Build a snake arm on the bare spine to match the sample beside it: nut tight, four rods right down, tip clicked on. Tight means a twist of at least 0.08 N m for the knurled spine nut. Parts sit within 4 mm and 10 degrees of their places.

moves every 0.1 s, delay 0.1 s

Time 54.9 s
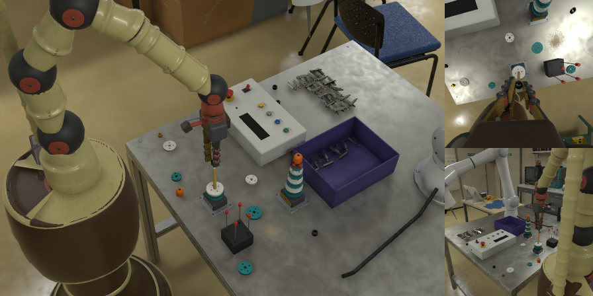C548 R492821524499600500538500408017e416679517

R499531500
R499536500
R499540499
R499538499
R499532499500500499514
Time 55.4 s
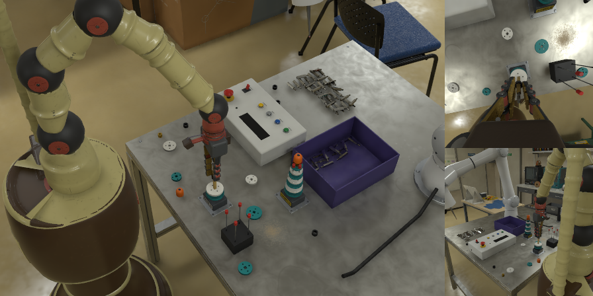C548 R491839524499600500538500408017e429686518

R499521499
R499511500
R499503500
hold
R499499499
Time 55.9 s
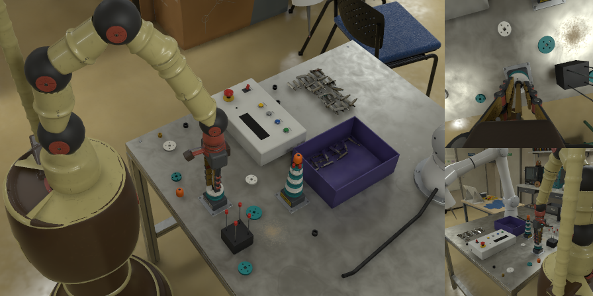C548 R491850524499600500538500408027e437691519

hold
hold
hold
R499483500500502500500
R499466500500504500500
R499452500500507500500
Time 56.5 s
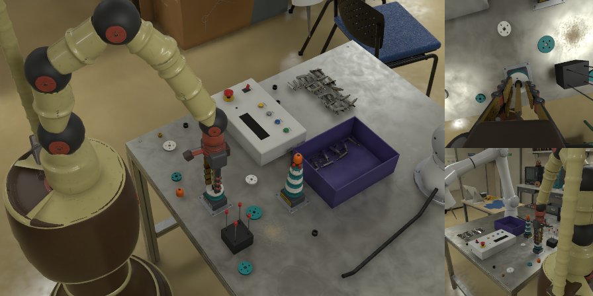C548 R491848524499600500537500407031e435690519

R498447500500509500500
R500444500500510500500
R502445499500511501500
R512455495500514501500
R523470491500516501537
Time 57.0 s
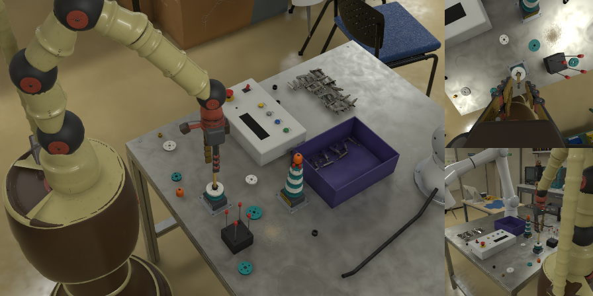C548 R492821524500600500522500402031e416679517

R533496488500516501500
R539520486500515501500
R539534485500512500500
R536538485500511499500
R530541487500510499500
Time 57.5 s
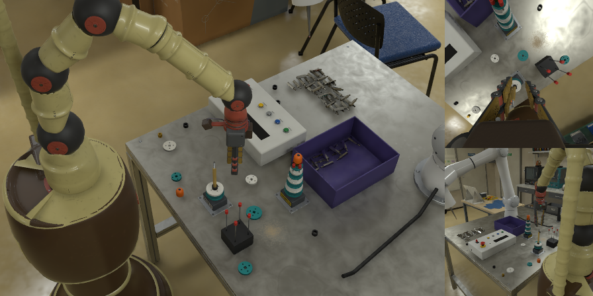C548 R509822518498600500495500400034e431684516

R526544489500510499500
R520548492500511498500
R514551495500511498500
R507553497500510499500
R503551499499509499500
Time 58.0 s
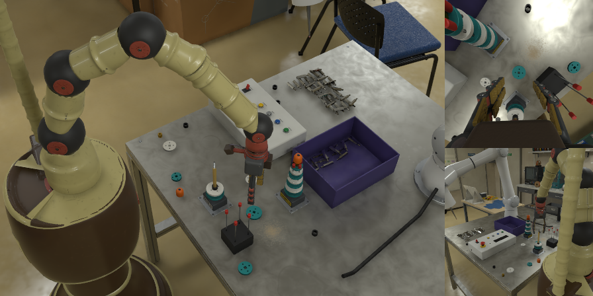C548 R522847513498600500476500403068e453699513

R500542500499506498500
R498529501500503498500
R498514500
R498504500
hold
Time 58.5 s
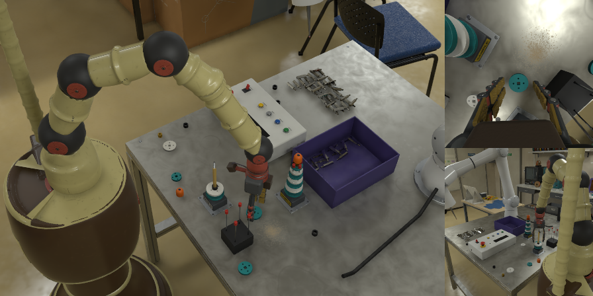C548 R523867512499600500466500406068e463710513

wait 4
R499498501
hold
hold
hold
R498502501
R498506501500500500478
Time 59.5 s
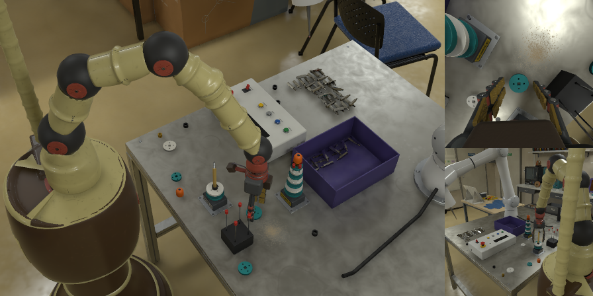C548 R523867512500600500467500406068e463711513

R498507501
R499505500
R499502500
hold
hold
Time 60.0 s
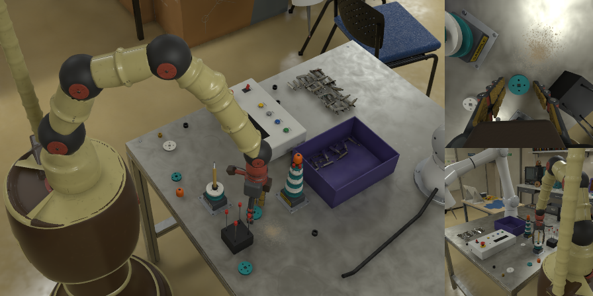C548 R523870512499600500467500406066e465713513

hold
hold
hold
R499483500500497500500
R499466501500494500500
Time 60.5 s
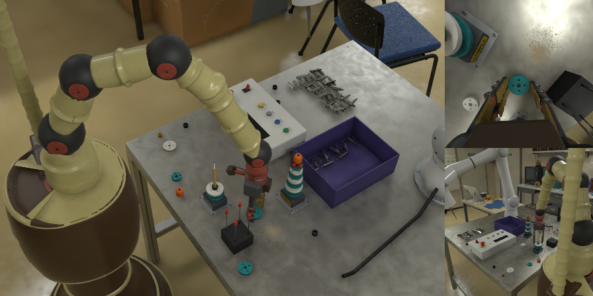C548 R523870512500600500467500406050e465713513

R498452501500490500500
R494448502500485501500
R492445503500483501500
R490445504500483501500
R486447505500482500500
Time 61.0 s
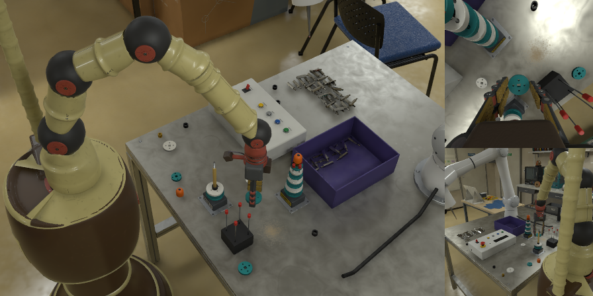C548 R521847513500600500487500401050e452698513

R481449506500482500500
R474452509500482501500
R469455511500482501500
R464460513499483501500
R460466514500483502500
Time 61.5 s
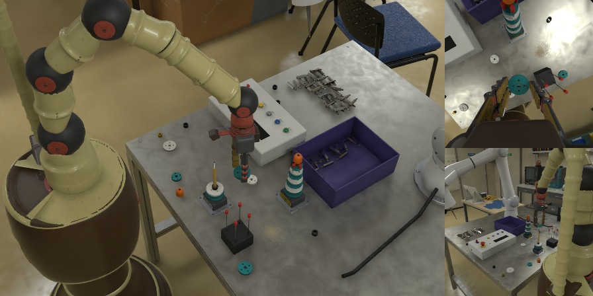C548 R511822517501600500520500402050e430683515

R460475514500483502500
R464486512500482501500
R475502508500484501500
R486514505500487501500
R494513502500493501500
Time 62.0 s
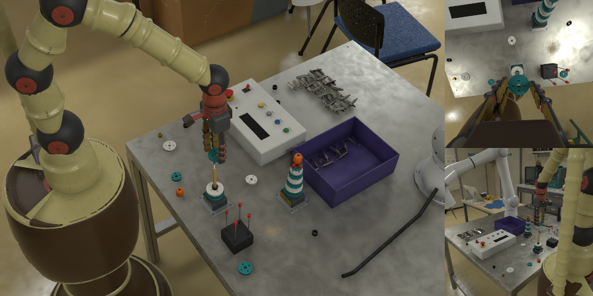C548 R493812524500600500549499413050e411677517

R498505499
R498499498501499500500
hold
hold
hold
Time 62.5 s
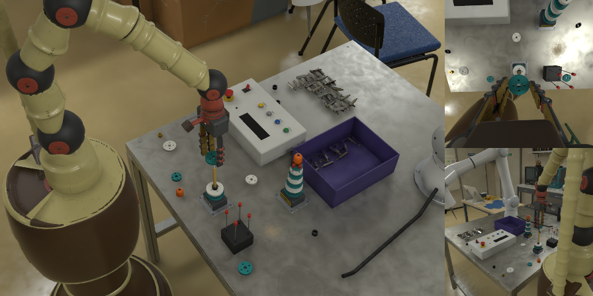C548 R491815524499600500555501417050e412677517

hold
R500499500
R500499499
hold
hold
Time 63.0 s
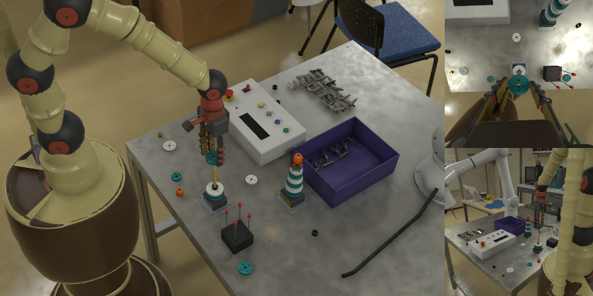C548 R491816524499600500555500417050e413677517

hold
R499502499
R499505499
R499507499
R499507500
R499509500
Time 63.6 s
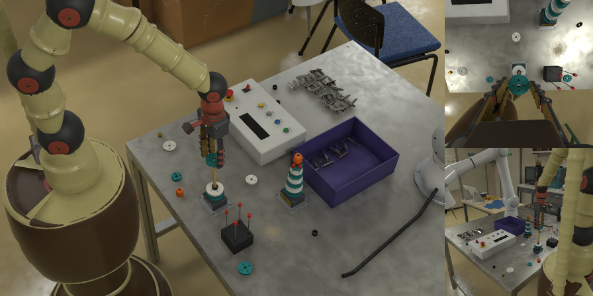C548 R491818524499600500555501417050e414678517

R499511499
R499514499
R499515499
R500519500
R499523500
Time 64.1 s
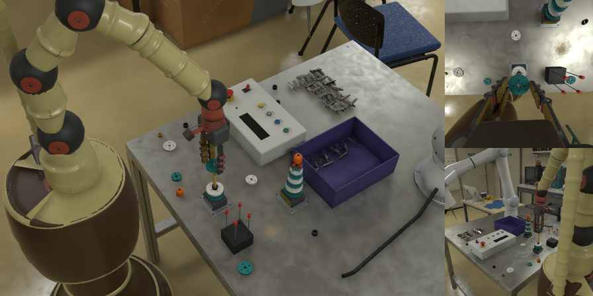C548 R491825524499600500555501417050e419680517

R499530499
R500536499
R500536499500501499500
R499530499500501499513
R499519499e518509502
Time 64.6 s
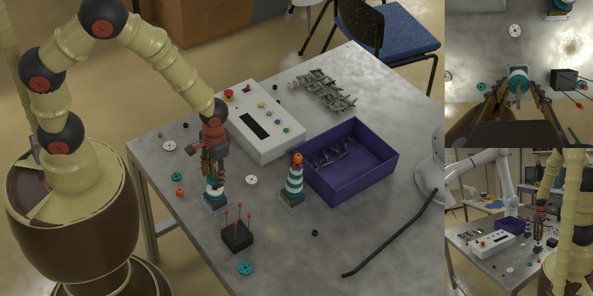C548 R491842524499600500555500416051e431687518

R499509499e512506502
R499503499e506503501
Re503503501
hold
R499498500
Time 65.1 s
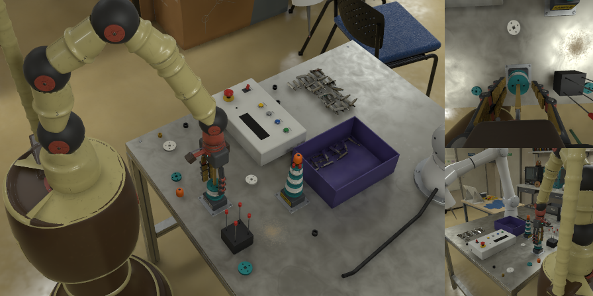C548 R491849524500600500555500416064e436690519

hold
hold
R499483500
R499466500
R499452500500501500500
R498447499500502500500
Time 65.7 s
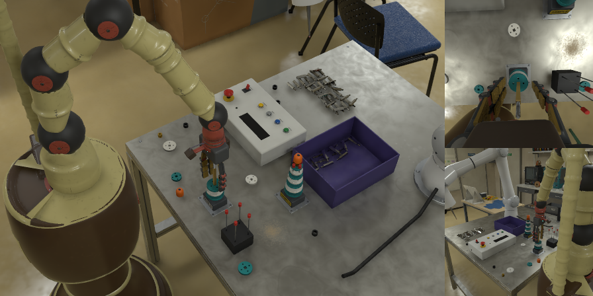C548 R492842524500600500555500416064e431687518

R500444499500502500500
R503445499500502501500
R515452495500503501500
R528464489500504501471
R540486483500503501500
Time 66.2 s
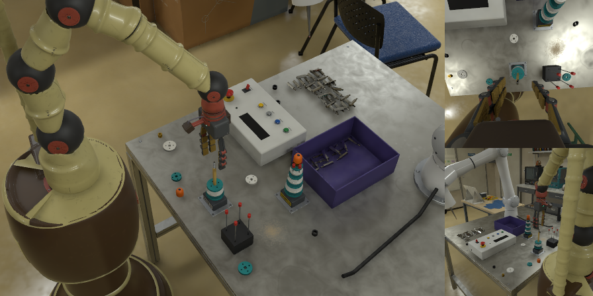C548 R494815523500600500551500414064e414677517

R547506481500503501500
R547521480
R545525481500502499500
R542526481500502498500
R542526482499502498500
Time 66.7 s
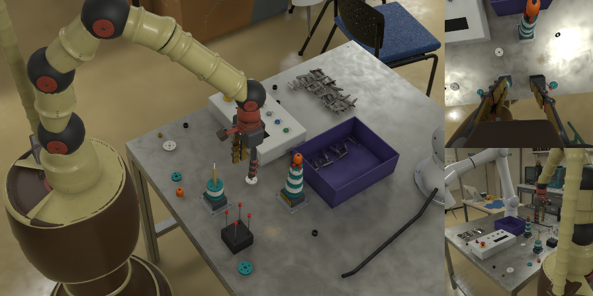C548 R517818514498600501547502412056e435684514

R543527482499502498500
R544528482499502498500
R544528482500502498500
R543527483500502499500
R543527483499502499500
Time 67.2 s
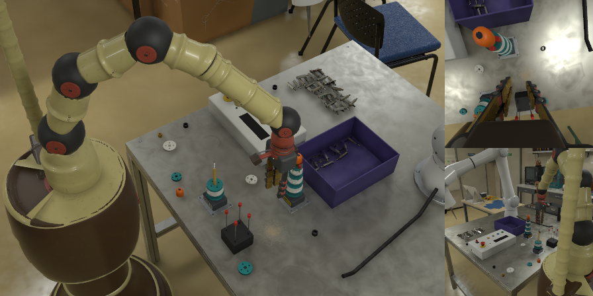C548 R541833504498600501544501410035e457700509

R543527483499502498500
R542528483500502498500
R540530484500502498500
R533536487499502498500
R523541491499502498500
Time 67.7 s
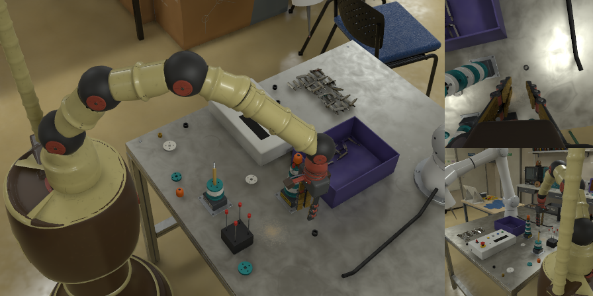C548 R564849495498600501540502408035e477721504

R511538496
R502529499
R499515500
R498503500500500499500
hold
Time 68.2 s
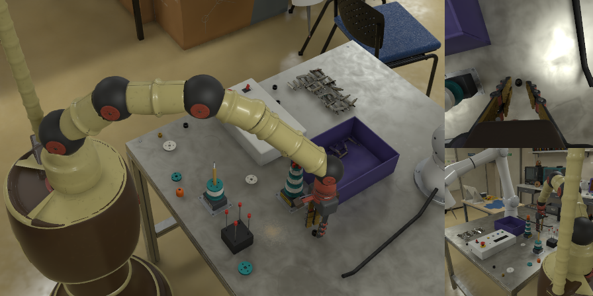C548 R570866492499600500539501408035e484735502

hold
hold
hold
R499498501
hold
R498498501
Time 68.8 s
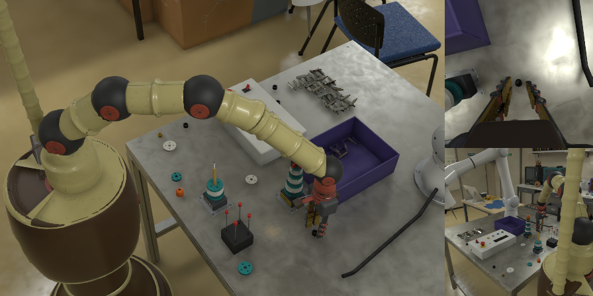C548 R570866492500600500539500408035e484735502

R498498501
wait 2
R499501500
R499505500500500500478
R498507500
R498505501
R498501501
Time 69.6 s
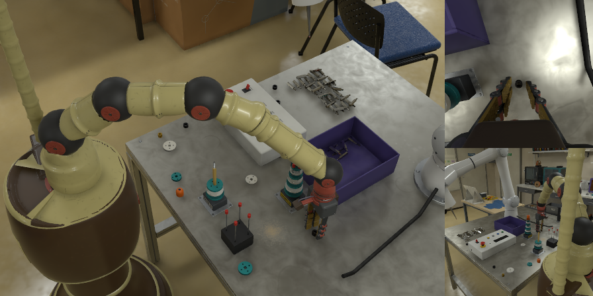C548 R570869492499600500539501408035e485737502

hold
R499498500
hold
hold
hold
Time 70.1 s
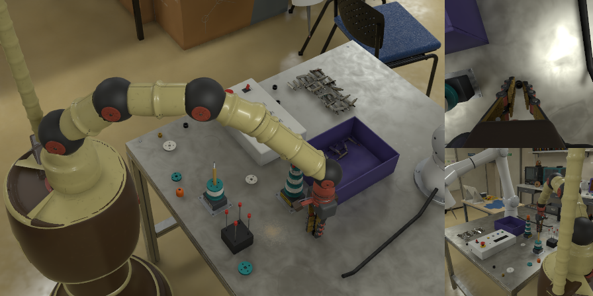C548 R570870492499600500539501408018e485737502

R497483501
R494468502
R487455506
R475455510
R467459514
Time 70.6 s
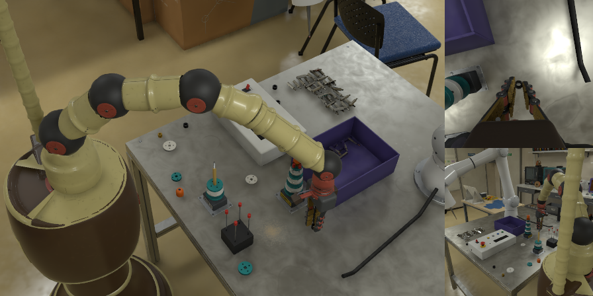C548 R567859493500600500539500408017e481728503

R460466516
R456471517
R455473518
R454474518
R454474519
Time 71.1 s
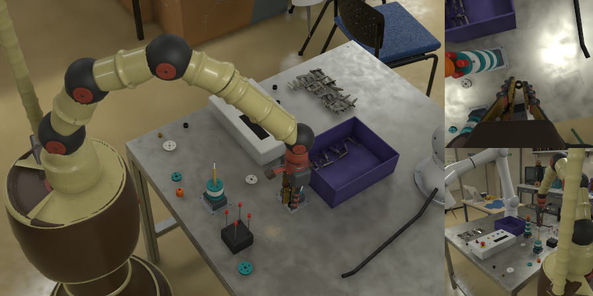C548 R547841501501600500539500408017e464706508

R454473519
R453474518
R453474518
R454474518
R454474518
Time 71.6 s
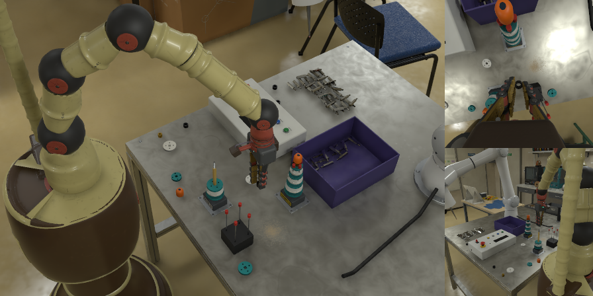C548 R523828511501600500539500408017e443690513

R454474519
R454474519
R455476518
R460486515
R469495512
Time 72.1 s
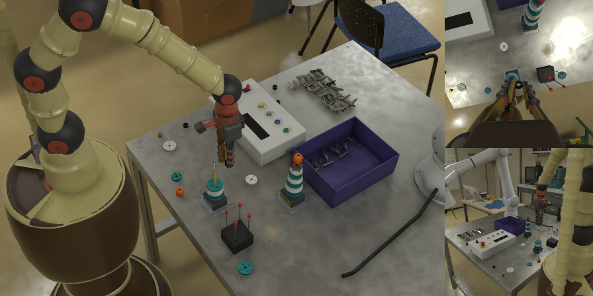C548 R500815521501600500538500408017e418679516

R483500506
hold
R500499499
hold
hold
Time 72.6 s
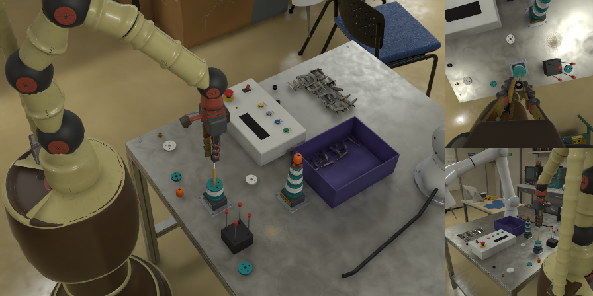C548 R492814524499600500539500408017e412677517

hold
R498498499
hold
hold
hold
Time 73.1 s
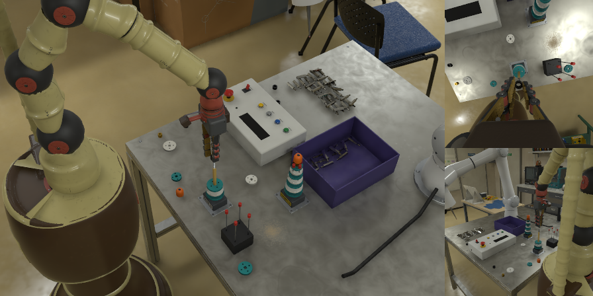C548 R491814524499600500539500408017e411677517

R499502499
R499506499
R499509499
R499510500
R499514500
R499518499
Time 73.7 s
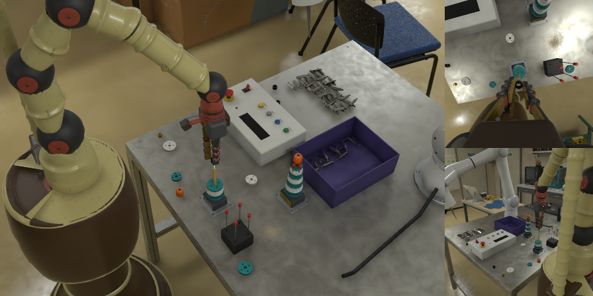C548 R491818524499600500538500408017e414678517

R499522499
R500524499
R499531499
R498536499
R498534499
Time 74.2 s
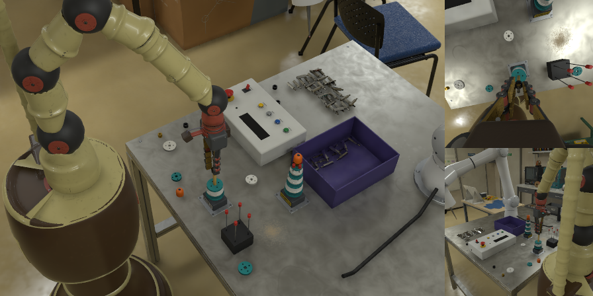C548 R491831524499600500538501408017e423682517

R498528499500500499514
R498518499
R498510499
hold
hold
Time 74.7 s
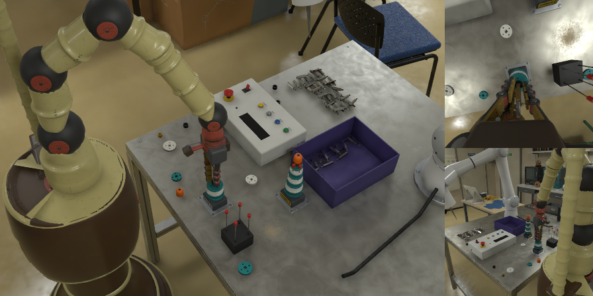C548 R491845524500600500538501408017e432688518

R500498500
hold
hold
hold
hold
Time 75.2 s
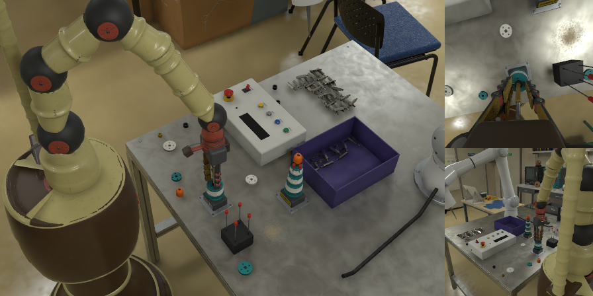C548 R491845524500600500538500408031e433688518

hold
hold
R500499500
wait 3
R499483499
R499466499
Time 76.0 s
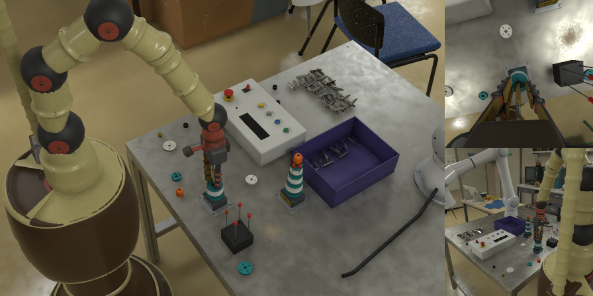C548 R491845524500600500538500408031e433688518

R499451500
R498446500
R499443501
R497445504500501501500
R490456515500505501500
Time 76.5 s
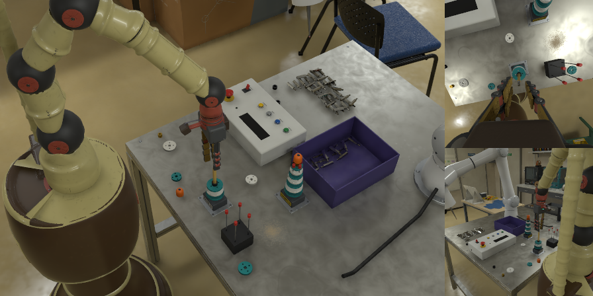C548 R491818524501600500538500408031e416679517

R481472527500510501533
R474496536500513501500
R473517539500513501500
R473530538500513501500
R475534537501513501500
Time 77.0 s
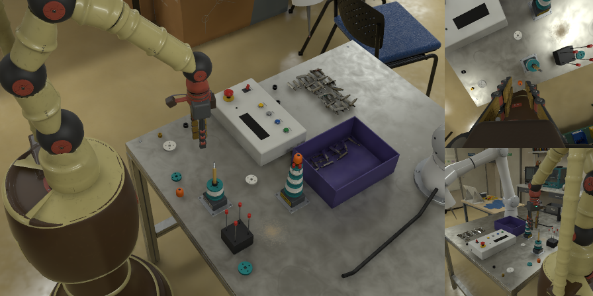C548 R480814540500600499520499402033e404675519

R474535536501513500500
R474535536501512500500
R473535535502512500500
R474535535502513500500
R474535535502513500500
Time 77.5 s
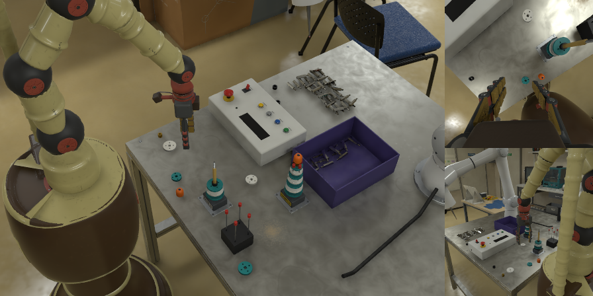C548 R468833560500600499497499400064e411680528

R474535536502512500500
R474535536502512501500
R475535535502512501500
R476536533502512500500
R478537529501510500500
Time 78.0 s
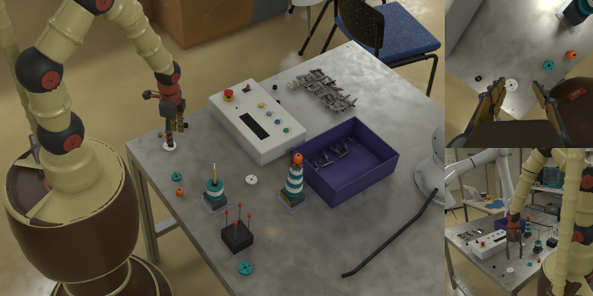C548 R455852579500600499474499403064e419689544

R485534518501506500500
R494527507502503500500
R498515500
hold
hold
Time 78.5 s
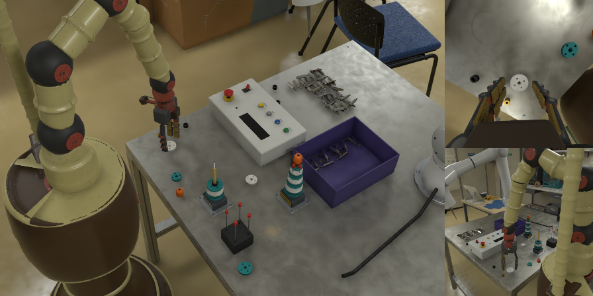C548 R450866586500600499466499406064e425699557

hold
R499503499
R500507499500500500478
R500508499
R500505499
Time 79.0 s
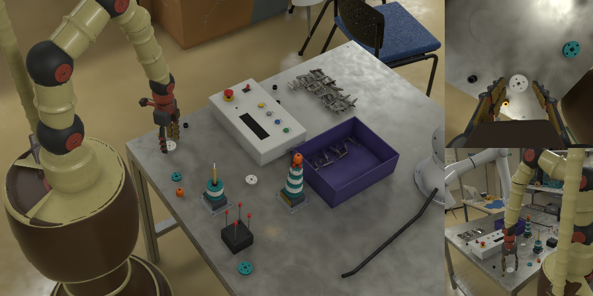C548 R450868586500600499466499406064e426700558

R499502499
hold
hold
hold
hold
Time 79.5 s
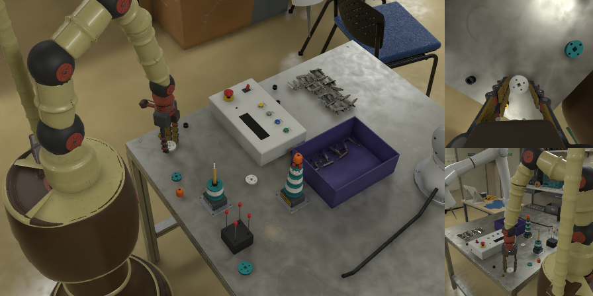C548 R450870586500600500466500406047e426702559

hold
hold
R500499498
hold
R500499498
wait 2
R501483496500498500500
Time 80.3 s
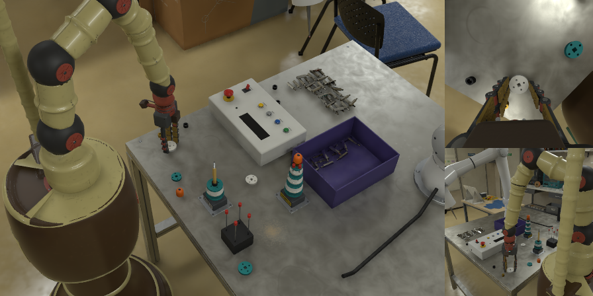C548 R450870585500600500466500406047e427702559

R504467492500497500500
R511458482500495500500
R518459471500492500500
R524461464500491500500
R526463461499492500500
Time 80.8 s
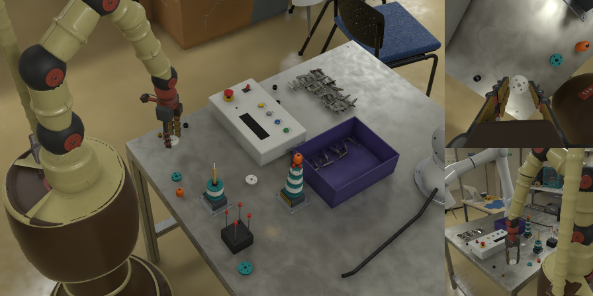C548 R455855579500600501474501403047e421691546

R526464461498492500500
R526464461498492500500
R525464460498492500500
R526464460499492500500
R526465460499492499500
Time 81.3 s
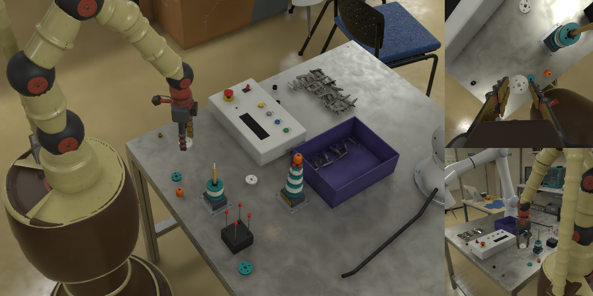C548 R468836559499600501489501401047e414682529

R526464460498492499500
R525464460498492500500
R526464460498492500500
R527466460499491500500
R526471460499491500500
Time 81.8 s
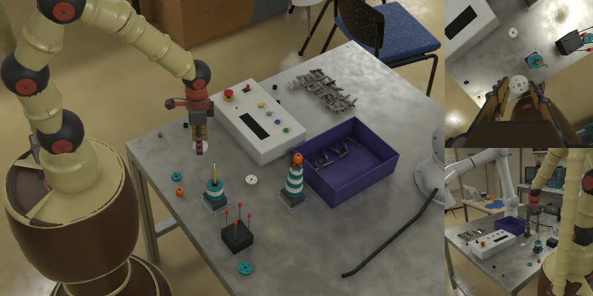C548 R482818538499600501503501400047e408677520

R521491467499491500500
R514510476498491499500
R508513488498494499500
hold
hold
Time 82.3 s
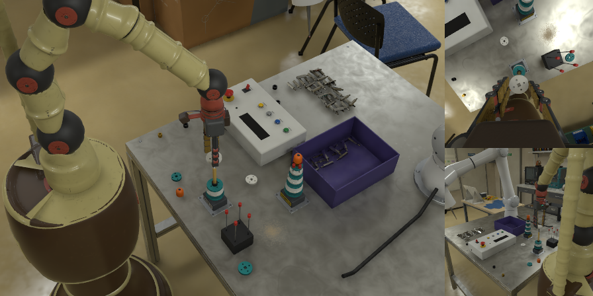C548 R492815524499600500518500402047e413677517

hold
hold
hold
R499503499
R498506499500499500500
